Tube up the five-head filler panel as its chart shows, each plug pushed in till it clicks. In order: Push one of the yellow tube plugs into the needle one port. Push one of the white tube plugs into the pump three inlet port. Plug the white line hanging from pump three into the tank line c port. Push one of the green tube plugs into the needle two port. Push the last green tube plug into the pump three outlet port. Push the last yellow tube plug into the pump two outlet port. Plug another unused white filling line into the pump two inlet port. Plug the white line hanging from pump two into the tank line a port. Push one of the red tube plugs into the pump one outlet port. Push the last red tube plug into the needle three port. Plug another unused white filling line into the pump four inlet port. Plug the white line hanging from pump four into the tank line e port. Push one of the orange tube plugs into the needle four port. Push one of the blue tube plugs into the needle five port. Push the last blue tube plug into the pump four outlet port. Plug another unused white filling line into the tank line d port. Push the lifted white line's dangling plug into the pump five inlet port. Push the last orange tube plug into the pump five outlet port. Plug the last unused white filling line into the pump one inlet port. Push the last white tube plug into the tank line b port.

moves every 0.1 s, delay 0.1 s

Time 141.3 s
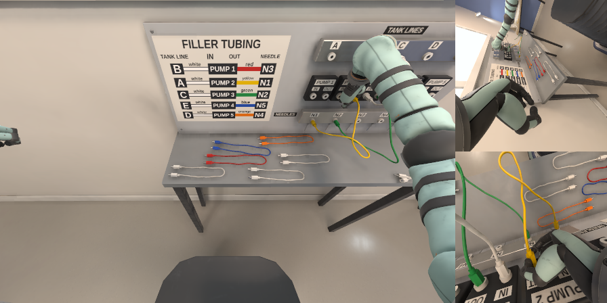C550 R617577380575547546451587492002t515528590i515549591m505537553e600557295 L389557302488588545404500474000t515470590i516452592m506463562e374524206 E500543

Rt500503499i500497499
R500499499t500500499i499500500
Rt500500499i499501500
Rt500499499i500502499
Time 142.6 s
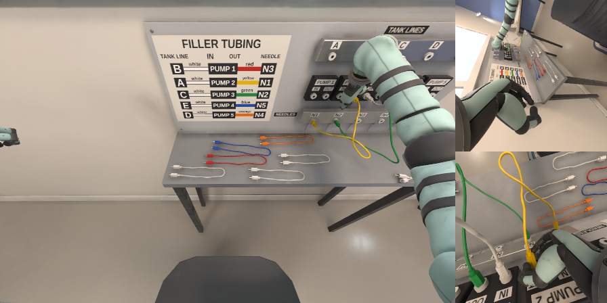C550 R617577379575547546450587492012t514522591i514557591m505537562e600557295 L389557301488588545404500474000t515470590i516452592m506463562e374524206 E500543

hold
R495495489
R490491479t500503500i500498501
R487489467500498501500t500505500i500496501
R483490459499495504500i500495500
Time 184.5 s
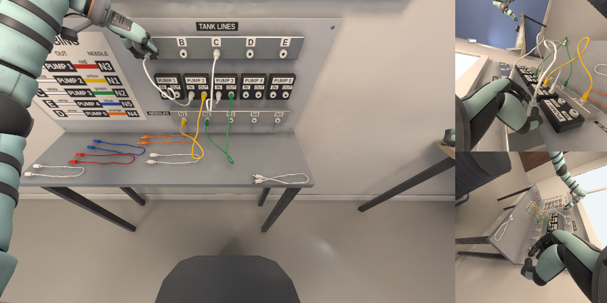C550 R610556301511588545403499525000t515530591i516548592m505536562e634566227 L441542374505589546401500510003t516473590i515452592m506462552e404538297 E500543

L498500503500503500500
Lt499489494
hold
hold
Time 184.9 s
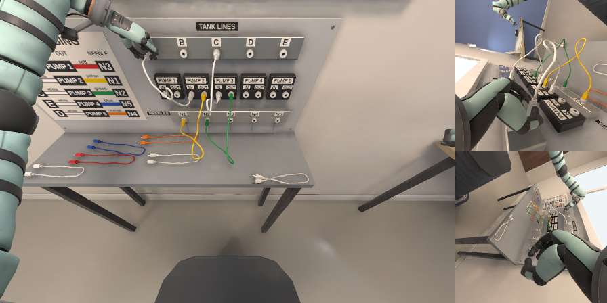C550 R610556301511588545403499525000t515530591i516548592m505536562e634566227 L441543374506589546401500513003t517473590i515452592m506462552e405537298 E500543

L498500502499501500500t499486493i503514490
L498500504t500482491i504517487
L498500504500501500500
L498500505
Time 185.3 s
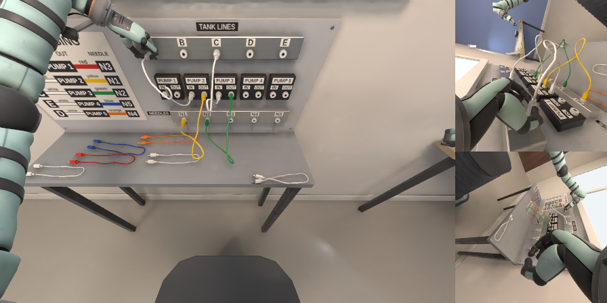C550 R609556301511588545403499525000t515530591i516548592m505536562e633566228 L441543376507589545401500514003t517472590i516452591m506462552e407536299 E500543

L498500505
L498500505
L498501505
L498501505
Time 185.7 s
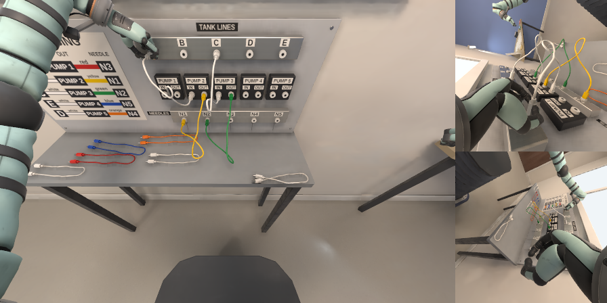C550 R609556301511588545403499525000t515530591i516548592m505536562e633566228 L441543377507589545401500515003t518472590i516452592m506462552e408536300 E500543

L499501504t498483491i504518486
L499500503
L498499503
hold
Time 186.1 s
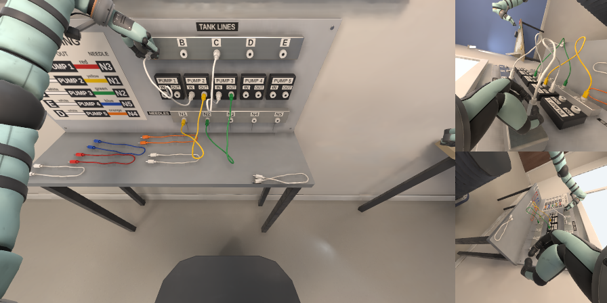C550 R610556301511588545403499525000t515530591i516548592m505536562e634566228 L441543377507589545401500515003t518472590i516451592m506462552e409535301 E500543

hold
hold
L498500503
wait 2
L498500501t496487494i503516489
L498500498t496490496i503514491
Lt496492496i502512492
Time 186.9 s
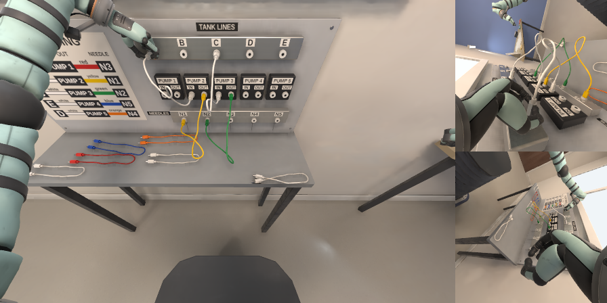C550 R609556301511588545403499525000t515530591i516548592m505536562e633566228 L441543377507589545401500515003t517472590i516452592m506462552e408536300 E500543

Lt498494498i502509495
Lt500498499i501503498
Lt501500500i499500500
Lt501501500i499499500
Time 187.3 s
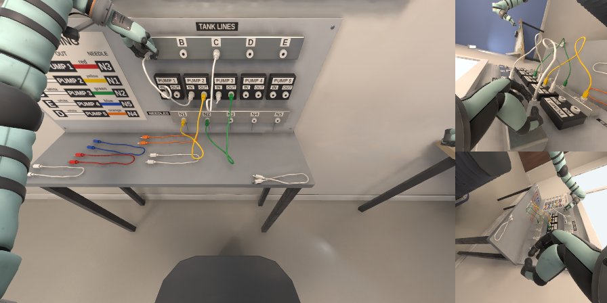C550 R609556301511588545403499525000t515530591i516548592m505536562e633566227 L441543376507589545401500514004t517473590i517451592m506462552e408536299 E500543

Lt500502500i499498500
Lt500502500
L499499499t499505501i499493500m500500502
Lt498505500i499493499m500501505
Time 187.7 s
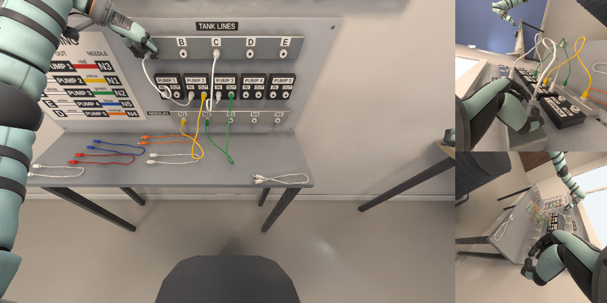C550 R610556301511588545403499525000t515530591i516548592m505536562e634566226 L441543376507589545401500514007t517475590i515449592m506462552e408536299 E500543

Lt498502500i499495499
L499497497m500500505
L498492490m500500505
L498486480500499500500t499498500i500502500m500501505
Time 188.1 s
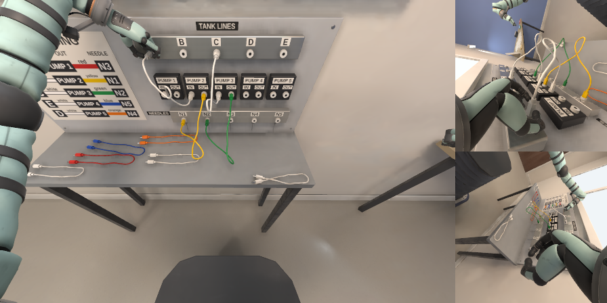C550 R610556301511588545403499525000t515530591i516548592m505536562e634566226 L441542375507589545401500514013t515478590i514443591m506463558e406536298 E500543

L498481466500498500500t499495500i500504500
L494482457500495499500
L480498461501490498500t500497500i500504500
L466517470501486498500i500504500
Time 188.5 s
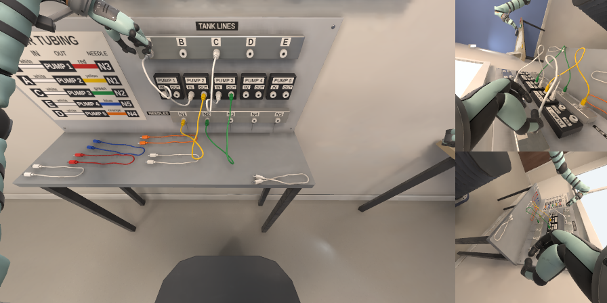C550 R610556301511588545403499525000t515530591i516548592m505536562e633566226 L438536361504588547400500508006t514474590i515446591m506464562e390539288 E500543

L456529482501482497500t500499500i500504500e459518459
L452534492501480497500t500498500i500504500
L452535496502478498500
L453535497503476498500t500497500
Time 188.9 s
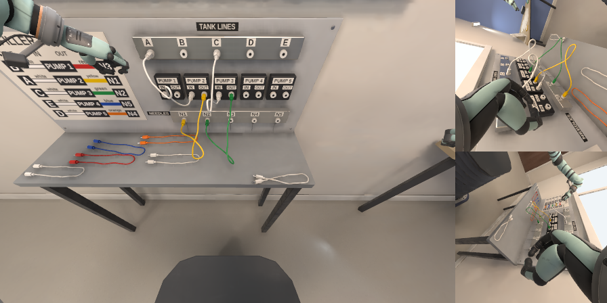C550 R610556301511588545403499525000t515530591i516548592m505536562e634567227 L420549355493587548402504479002t514472590i515451591m506464562e375546270 E500543

L453534498503475498500t500500499i500502499
L453534498503474499500t501500500i500501500
L453534498504473499500
L454533498504473500500t500497499i500503499m500500499
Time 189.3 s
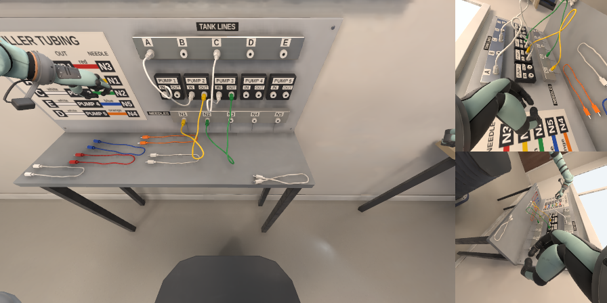C550 R610556301511588545403499525000t515530591i516548592m505536562e634567227 L398565355477585547418508444001t515471590i515452591m506464562e368547254 E500543

L454534498504473500500t500499500i500501500m500499500
L454534499504473501500t500499500i500499500
L453534499504473501500t500500501i500498501
L452534499504473501500
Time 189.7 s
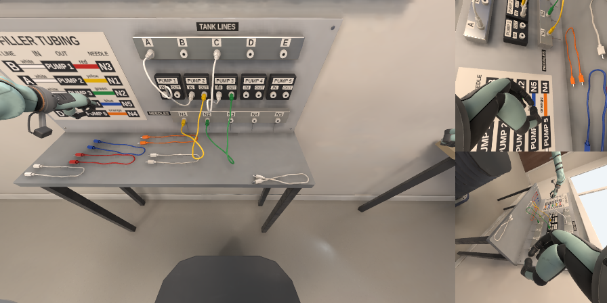C550 R610556301511588545403499525000t515530591i516548592m505536562e634567227 L377580354459583538447512416000t515470590i516452591m506463562e366547247 E500543

L453535499504475502500
L454536499504476502500
L454538499503478502500
L458539499502480503500
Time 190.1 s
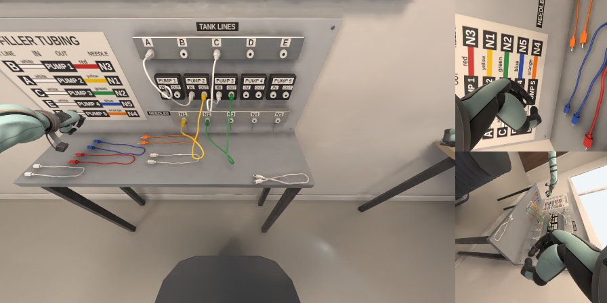C550 R610556301511588545403499525000t515530591i516548592m505536562e634566227 L356596353446580525480517404000t515470591i516452592m506463562e366558248 E500543

L464540499502484503500
L472539500502488502500t500503500i499497500
L482535499501493501500t499508500i498492500
L492528499i499492500
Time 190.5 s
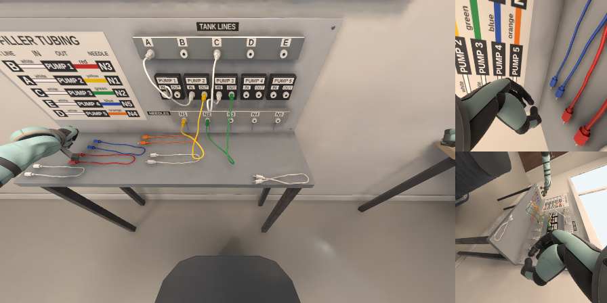C550 R610556301511588545403499525000t515530591i516548592m505536562e634566227 L342614353440579515500519402002t515471591i515450592m506463562e370571251 E500543

L498518499
L500509499
L500503499t500501500
hold
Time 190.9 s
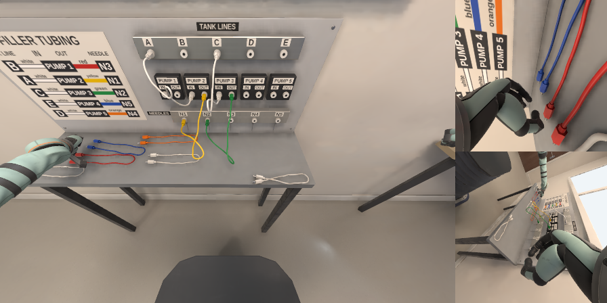C550 R610556301511588545403500525000t515530591i516548592m505536562e634566227 L340621353440578515500519402012t514477591i514443592m506463562e371574251 E500543

hold
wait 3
L502498499
hold
hold
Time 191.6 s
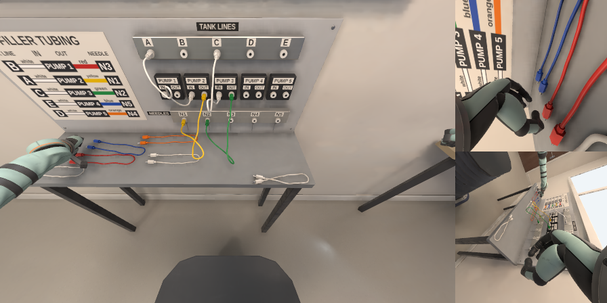C550 R610556301511588545403500525000t515530591i516548592m505536562e634566227 L341621353440578515501519402012t514478591i514443592m506463562e371575251 E500543

hold
L498501500500500499500
L496504501500501498500
L497507500
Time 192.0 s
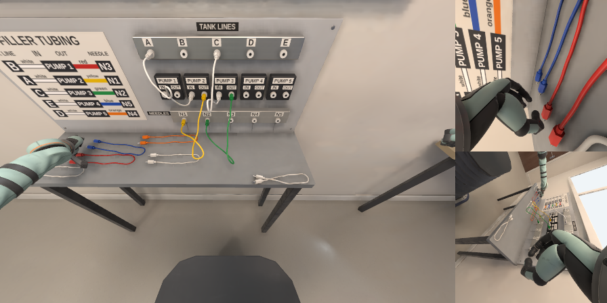C550 R610556301511588545403500525000t515530591i516548592m505536562e634566227 L340623353441579515500519402012t514478591i514443592m506463562e371575252 E500543

L500507500
L500505499
L500503500
L500505502
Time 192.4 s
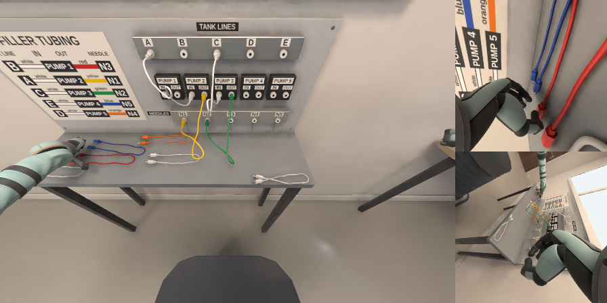C550 R610556301511588545403499525000t515530591i516548592m505536562e634567227 L340625353441579515500519402012t513477590i514443592m506463562e371576253 E500543

L500507504t502501501
L499508506
L499508506t505502502
L500510502t506503503
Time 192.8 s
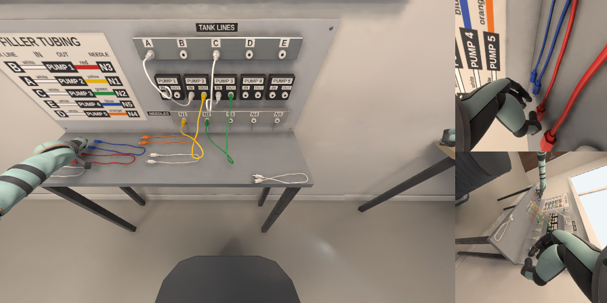C550 R609557302511588545403499525000t515530591i516548592m505536562e633567228 L339626356441579515500519402011t510476588i514443592m506463562e372578256 E500543

L502511499t505500503i500503500
L501511499t506498503i501505500
L500510499t507498503i501505500
Li501505500
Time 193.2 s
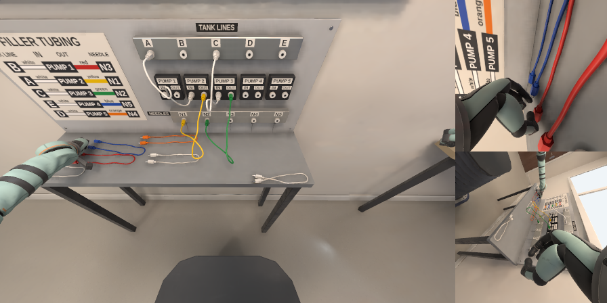C550 R609557302511588545403499525000t515530591i516548592m505536562e633567228 L340627355441579515500519402006t507473588i515447592m506463562e372578256 E500543

Li500505500
Lt508500503i500505500
Lt508499503i500505500
Li501505500
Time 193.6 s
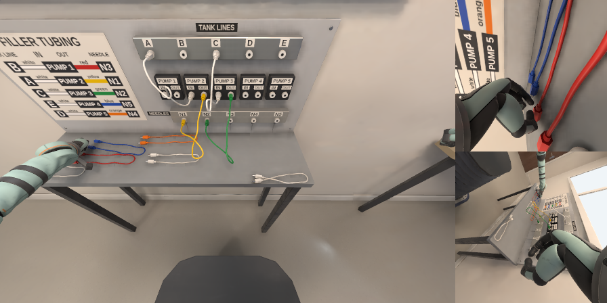C550 R609556302511588546403499525000t515530591i516548592m505536562e633567228 L340627355441579515500519402002t507472588i515453592m506463562e372578255 E500543

Lt508498503i501505500
hold
Lt508497502i500502499
hold
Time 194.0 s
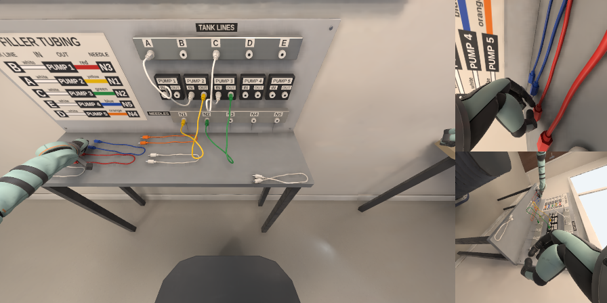C550 R609556302511588546403499525000t515530591i516548592m505536562e633567228 L340627355441579515500519402000t507470588i516458592m506463562e372578255 E500543

Lt508498503
Lt507498503
Lt507498503
Lt507498503
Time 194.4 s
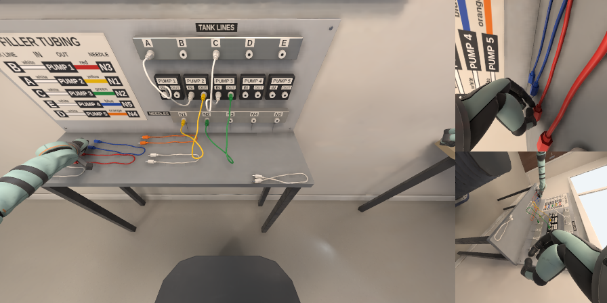C550 R609556302511588546403499525000t515530591i516548592m505536562e633567228 L340627355441579515500519402000t508467588i516458591m506463562e372578255 E500543

Lt507498503
hold
Lt506499503
Lt506502502i500502499
